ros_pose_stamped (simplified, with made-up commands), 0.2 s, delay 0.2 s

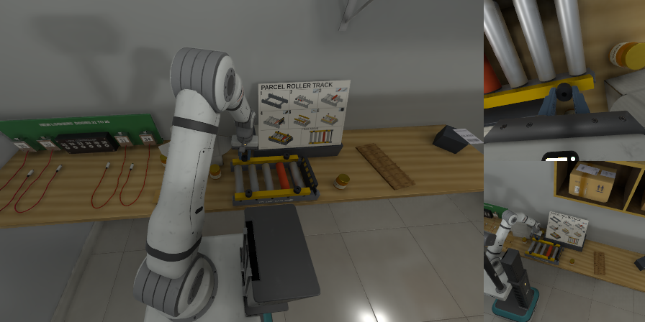R -148 -489 92, 0 0 -100, 99 -13 0, 28. Base. Head -95 50. Camera -84 74 746, -6 -64 -77, -100 9 0
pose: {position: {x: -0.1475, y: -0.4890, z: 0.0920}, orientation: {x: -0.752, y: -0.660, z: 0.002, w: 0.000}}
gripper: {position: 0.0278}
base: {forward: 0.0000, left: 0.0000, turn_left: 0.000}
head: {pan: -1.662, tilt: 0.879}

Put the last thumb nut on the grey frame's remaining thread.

pose: {position: {x: -0.1466, y: -0.4881, z: 0.0908}, orientation: {x: -0.752, y: -0.659, z: 0.002, w: 0.000}}
gripper: {position: 0.0428}
base: {forward: -0.0002, left: 0.0000, turn_left: 0.000}
